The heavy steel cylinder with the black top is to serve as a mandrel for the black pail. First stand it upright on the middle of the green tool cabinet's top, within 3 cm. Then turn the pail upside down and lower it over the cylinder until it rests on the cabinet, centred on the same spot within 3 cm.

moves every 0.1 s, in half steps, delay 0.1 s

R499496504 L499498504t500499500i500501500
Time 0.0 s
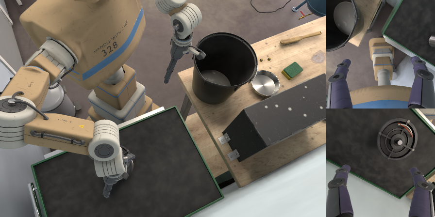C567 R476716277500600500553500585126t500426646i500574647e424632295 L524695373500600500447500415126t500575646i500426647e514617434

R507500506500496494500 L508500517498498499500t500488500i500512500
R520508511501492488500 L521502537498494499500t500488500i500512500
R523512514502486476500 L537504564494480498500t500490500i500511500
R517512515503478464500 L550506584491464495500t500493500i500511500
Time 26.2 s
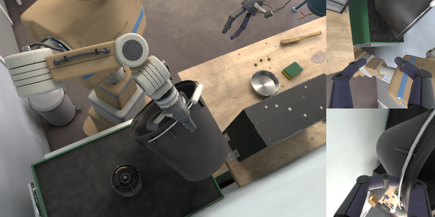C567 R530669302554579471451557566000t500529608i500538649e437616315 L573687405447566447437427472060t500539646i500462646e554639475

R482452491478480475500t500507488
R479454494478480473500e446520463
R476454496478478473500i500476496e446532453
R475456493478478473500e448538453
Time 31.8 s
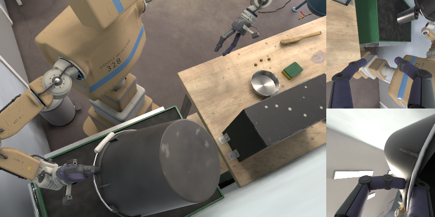C567 R463673277572431505569572504000t500532605i500546649e370698297 L573714405447566447437427472060t500539646i500462646e553664480

Re487530509
Re487530511
Re487530511
Re487532511
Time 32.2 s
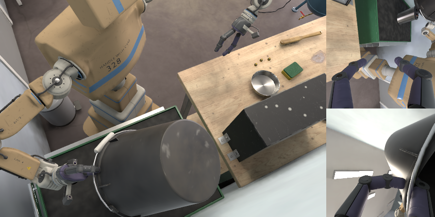C567 R463673277572431505569573505000t500532605i500546649e370698297 L573714404447566447437427472060t500539646i500462646e554664480

Re487532511
Re487532511
Re487534511
Re486534513
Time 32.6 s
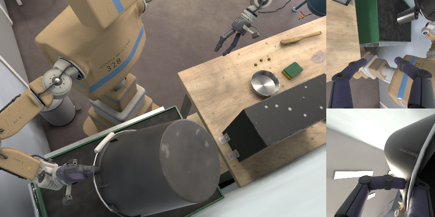C567 R463673277572431505569572504000t500532605i500546649e370698297 L573714404447566447437427472060t500539646i500462646e554664480

Re484534512
Re484534512
Re484534512
Re484534512
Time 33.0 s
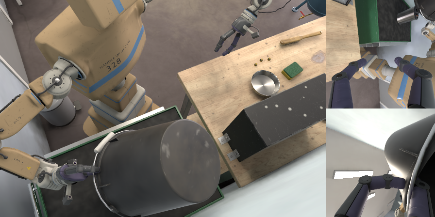C567 R463673277572431505569573505000t500532605i500546649e370698297 L573714404447566447437427472060t500539646i500462646e554664480

Re484534512
R493502504e469568529 Le502504494
R482514504500500500500e444670576
R468534504500500500500e466772619
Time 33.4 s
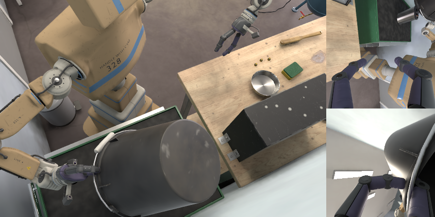C567 R463673277573432505568573504000t500532605i500546649e369699298 L573714404447566447437427472060t500539646i500462646e554664480

R461560506502498501500e482762621
R460584510504494499500e501722606
R467592514504490499500e514652578
R477578510501494504500e501552544
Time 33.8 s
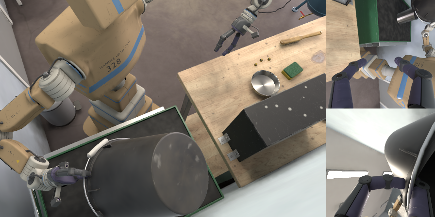C567 R456682275576435503565576499000t500532605i500546649e361730316 L573714405447566447437427472060t500539646i500462646e553665480

R477566502498502508500e484504529
R479566503497502503500e494512521
R485566502e502520517
R491562504499500498500e509526513 L499498504
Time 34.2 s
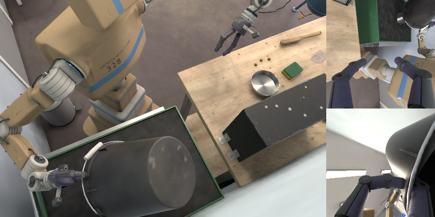C567 R451698276579439504561580500000t500531605i500547649e360736324 L573714405447566447437427472060t500539646i500462646e554665480

R495550505e510524509
R493538504499500498500e505514505
R489532503499500502500e498504506
R487530503501500504500e494498507
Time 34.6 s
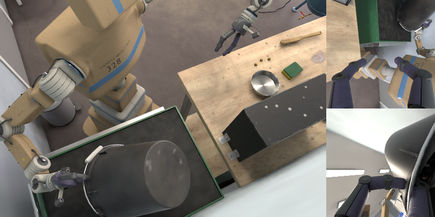C567 R450711276580440504560580500000t500532604i500547649e361739326 L573714405447566447437427472060t500539646i500462646e554665480

R482532504500500506500e494498509
R481532503498498506500e494498509
R481532501500498506500e492496508
R487522501501500504500e495496505
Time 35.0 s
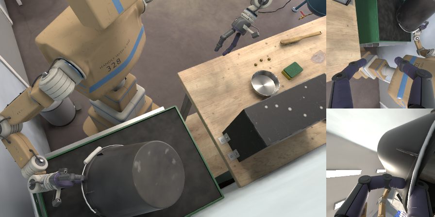C567 R446718276583445504555583499000t500531605i500539648e359738328 L573714405447566447437427472060t500539646i500462646e554665480

R493510502i500478497e495498505
Ri500480498e498498499
Re496496499
Re496494499
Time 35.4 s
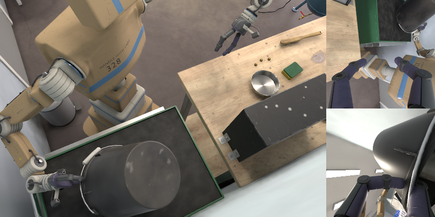C567 R445721276584446504554584500000t500530605i500536647e359738328 L573714405447566447437427472060t500539646i500462646e554665480

Rt500507490e496494501 L498498501
Re496494501
R503502503499500510500t500504495i500490499 L499498504
R511510505501502527500t500499500i500499500
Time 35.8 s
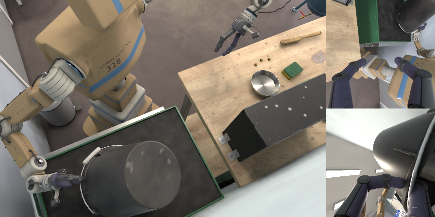C567 R445721276584446504554584500000t500530606i500537647e359738328 L573714405447566447437427472060t500539646i500462646e554665480

R515520506502504538500t500498502i500502500
R511528507502504540500t500497502i500505500
R505536505502504538500t500485515i500509500
R501542504502502532500t500441534i500522499
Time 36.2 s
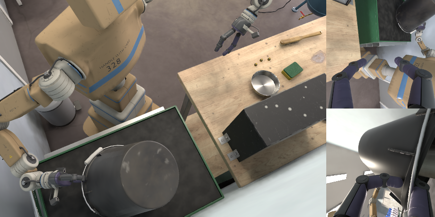C567 R447727277595468501532595500000t500526608i500541647e353725326 L573714405447566447437427472060t500539646i500462646e554665480

R497544503499500527500t500425533i500536497
R497546503500500525500t500413515i500534496
R497546503500500523500t500431497i500522496
R495546503499500520500t500473499i500509497
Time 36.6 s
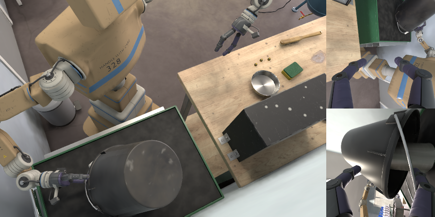C567 R447738277599487500513599500126t500436645i500580644e351716324 L573714405447566447437427472060t500539646i500462646e554665480

R495546503500500516500t500500503i500501500
R497542503501500513500t500510505i500497502
R498534501499500510500i500494503
R499528502499500510500i500491504
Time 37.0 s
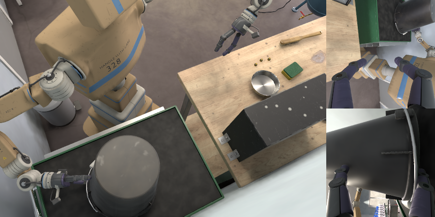C567 R447748277600498500502600500126t500424646i500585642e352713321 L573714405447566447437427472060t500539646i500462646e554665480

R499518504i500491504
R499506504499500504500t500502500i500492503
Ri500494502
Rt500503501i500495502
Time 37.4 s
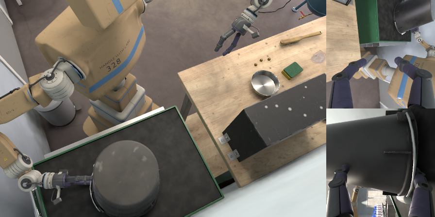C567 R447752277600501500499600500126t500424645i500576646e353713320 L573714405447566447437427472060t500539646i500462646e554665480

Ri500495502
R498498501500500506500
R495500503501500513500t500503501
R491498504499500518500
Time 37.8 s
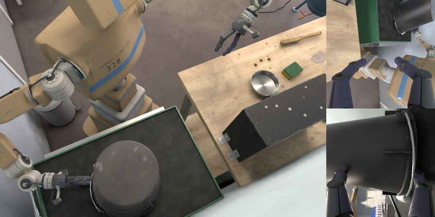C567 R446752277600504500496600500126t500425646i500574647e353712320 L573714405447566447437427472060t500539646i500462646e554665480

R489496503499500520500t500503501i500496501
R485496502499500518500
R482496504499500518500
R481496503500500516500
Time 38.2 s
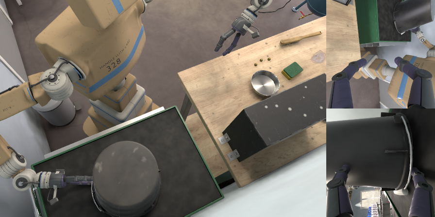C567 R444752277599516500484599500126t500426646i500573647e352704320 L573714405447566447437427472060t500539646i500462646e554665480

R479496503500500515500
R474494503500500515500t500499500i500501500
R468492502499500512500t500498500
R463488509i500503499
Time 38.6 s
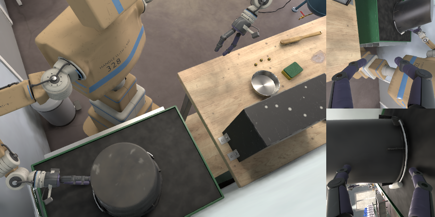C567 R439752277596527500473596500126t500427647i500572647e351697321 L573714405447566447437427472060t500539646i500462646e554665480

R455484521501498498500
R448480534501498490500
R439478542500498485500e479506554
R439478542499498487500
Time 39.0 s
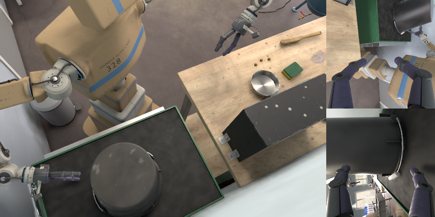C567 R429749281597525500475597500126t500426647i500574647e348693328 L573714405447566447437427472060t500539646i500462646e554665480

R449480534501498490500
R469486523
R487494511501500496500
hold
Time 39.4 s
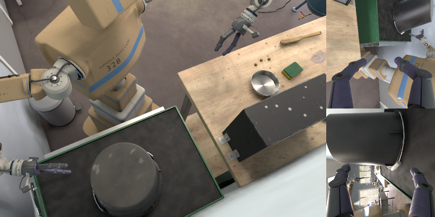C567 R420746287598519501481598500126t500426647i500574646e346693337 L573714405447566447437427472060t500539646i500462646e554665480

hold
R499496502
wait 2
R503496503
hold
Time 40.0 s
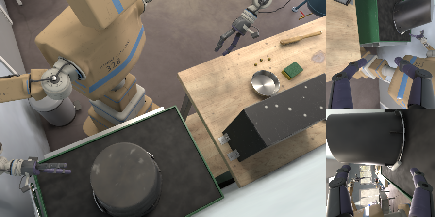C567 R420746287598518501482598500126t500426647i500574646e345694337 L573714405447566447437427472060t500539646i500462646e554665480

hold
hold
hold
hold
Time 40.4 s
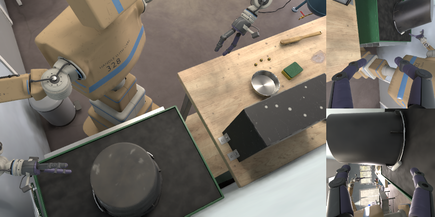C567 R421746287598518501482598500126t500426647i500574646e345693337 L573714405447566447437427472060t500539646i500462646e554665480

hold
hold
hold
hold
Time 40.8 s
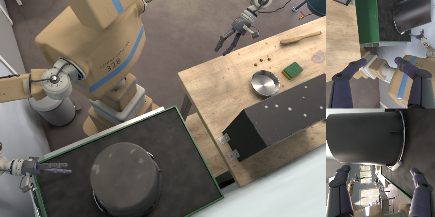C567 R421746287598518501482598500126t500426647i500574646e345693337 L573714405447566447437427472060t500539646i500462646e554665480

hold
hold
hold
hold
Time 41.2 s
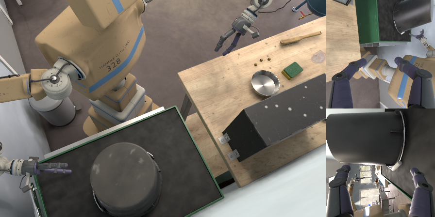C567 R421746287598518501482598500126t500426647i500574646e345693337 L573714405447566447437427472060t500539646i500462646e554665480

done
